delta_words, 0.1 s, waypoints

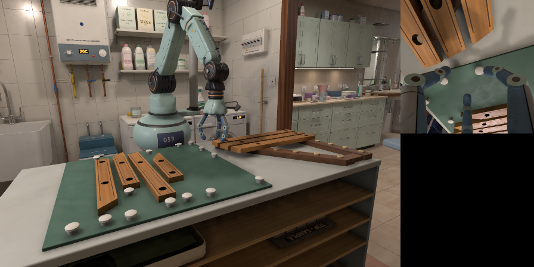R 53 210 895, -4 100 -1, -36 -3 -93, 70, tips 0 -43 146, 37 22 146, -37 22 146. Base. Camera 294, -1 21 98, 100 3 0

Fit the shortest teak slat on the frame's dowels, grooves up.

R left 80 near 60 tipnear 1 cw 17 tipleft 1t500500500i500500500m500500500
